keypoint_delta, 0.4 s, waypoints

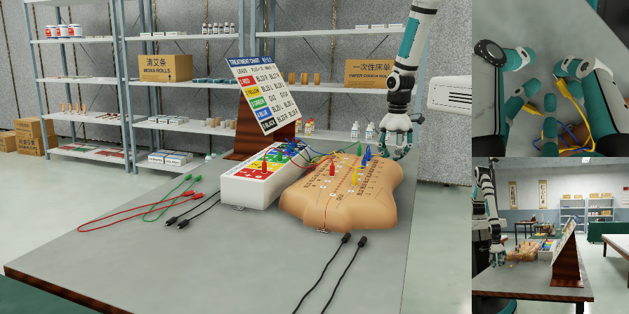R 548 362 1296, 0 100 0, -66 0 -75, 52, tips 0 -41 147, 19 -6 147, 18 25 147, -18 25 147, -20 -7 147. Base. Camera 395, 0 27 96, 100 1 0

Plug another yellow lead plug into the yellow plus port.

R478483475504499504498499497t500500500i500500500m501500499r499500499l500500500 B500500500
